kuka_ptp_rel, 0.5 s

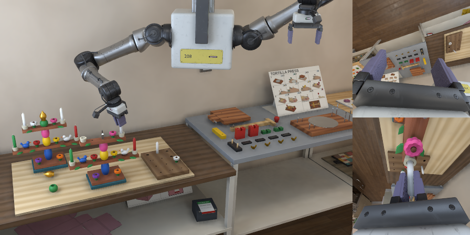R joints 20 69 -40 119 79 -87 -99, 344 -356 304, -20 17 -97, -65 -76 0, 13. L joints -9 124 23 106 126 -91 26, 405 414 719, 0 0 -100, 0 -100 0, 94. Torso joints 615. Base. Camera 1999 90 1037, -92 -10 -39, -11 99 0

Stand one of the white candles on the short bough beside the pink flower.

R: PTP_REL {A1 -0.59, A2 -0.84, A3 -1.03, A4 -0.11, A5 -3.07, A6 0.73, A7 0.67}
R: GRIP(8.6)
